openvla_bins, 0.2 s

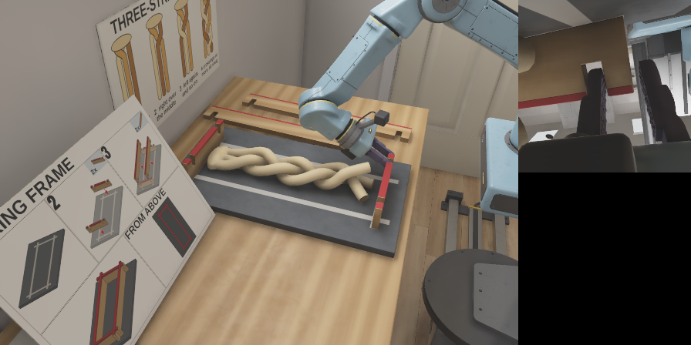R 284 -25 1048, 80 59 9, 34 -58 74, 27. Base. Camera 687, 0 -79 -62

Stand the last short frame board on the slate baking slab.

128 123 124 128 128 128 95 128 128 128
